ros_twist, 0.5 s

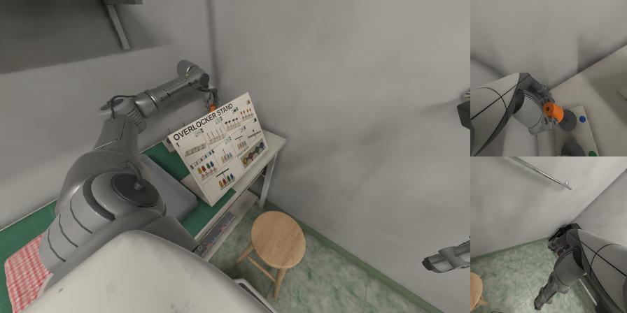R 349 -161 323, 0 0 -100, 54 -84 0, 104, tips 9 -10 133, 25 112 135, 7 113 135, -11 113 131. L 678 665 138, 0 1 -100, -99 -11 0, 28, tips 15 -27 134, 26 -72 136, 7 -71 135, -11 -47 60. Base. Camera 119 54 553, 56 45 -70, 62 -78 0

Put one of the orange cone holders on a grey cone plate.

right_twist: {linear: {x: 0.000, y: 0.000, z: 0.000}, angular: {x: 0.00, y: 0.00, z: 0.00}}
right_gripper: {position: 0.104}
right_thumb: {thumb_x: 0.000, thumb_y: 0.000, thumb_z: 0.000}
right_index: {index_x: 0.000, index_y: 0.000, index_z: 0.000}
right_middle: {middle_x: 0.000, middle_y: 0.000, middle_z: 0.000}
right_ring: {ring_x: 0.000, ring_y: 0.000, ring_z: 0.000}
left_twist: {linear: {x: 0.001, y: 0.001, z: -0.014}, angular: {x: 0.00, y: 0.00, z: 0.00}}
left_gripper: {position: 0.014}
left_thumb: {thumb_x: 0.000, thumb_y: 0.000, thumb_z: 0.000}
left_index: {index_x: 0.000, index_y: 0.000, index_z: 0.000}
left_middle: {middle_x: 0.002, middle_y: 0.000, middle_z: 0.000}
left_ring: {ring_x: 0.000, ring_y: 0.000, ring_z: 0.000}
cmd_vel: {linear: {x: 0.000, y: 0.000}, angular: {z: 0.000}}
